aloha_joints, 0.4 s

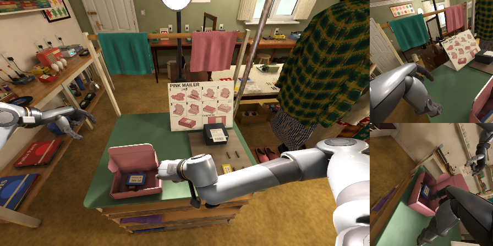R joints 54 57 -90 137 14 -48 33, 395 26 917, 33 -2 -94, 24 97 6, 62, tips 17 -7 124, 28 99 125, 6 44 75, -13 40 67. L joints 5 61 12 116 83 -69 11, 546 339 1073, 3 -37 -93, -95 26 -14, 40, tips 17 -7 124, 27 -85 125, 6 -44 75, -13 -40 67. Torso joints 693. Base. Head -6 43. Camera 133 -9 1453, 73 -7 -68, -10 -100 0
[0.080, 1.073, 0.214, 2.016, 1.448, -1.208, 0.189, 0.42, 0.017, -0.007, 0.124, 0.027, -0.085, 0.125, 0.006, -0.044, 0.075, -0.013, -0.040, 0.067, 0.941, 0.992, -1.567, 2.383, 0.245, -0.840, 0.568, 0.65, 0.017, -0.007, 0.124, 0.028, 0.099, 0.125, 0.006, 0.044, 0.075, -0.013, 0.040, 0.067, 0.693, 0.000, 0.000, 0.000, -0.099, 0.750]

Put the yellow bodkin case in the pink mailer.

[0.081, 1.073, 0.212, 2.016, 1.446, -1.207, 0.189, 0.42, 0.017, -0.008, 0.124, 0.027, -0.086, 0.125, 0.006, -0.044, 0.075, -0.013, -0.040, 0.066, 0.766, 1.197, -1.472, 2.496, 0.094, -0.995, 0.818, 0.65, 0.016, -0.007, 0.124, 0.029, 0.098, 0.125, 0.006, 0.044, 0.075, -0.013, 0.040, 0.067, 0.693, 0.000, 0.000, 0.000, -0.097, 0.750]
